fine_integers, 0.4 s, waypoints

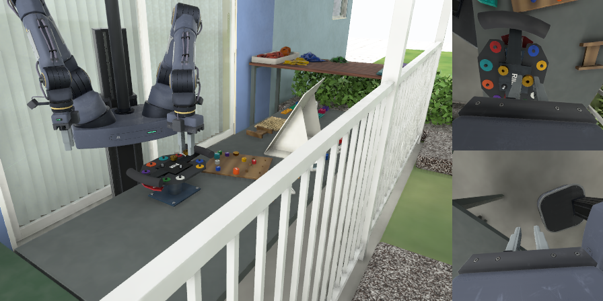R 321 -262 158, 0 0 -100, -96 28 0, 27. L 546 68 158, 0 0 -100, 86 52 0, 23. Base. Camera 1523 -305 597, -81 43 -39, 47 88 0
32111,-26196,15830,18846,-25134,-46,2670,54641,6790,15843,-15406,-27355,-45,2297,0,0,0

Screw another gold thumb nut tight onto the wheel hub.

32133,-26212,15820,18842,-25129,-33,2670,54779,4932,14983,-14217,-28061,17,0,-1,-3,-3
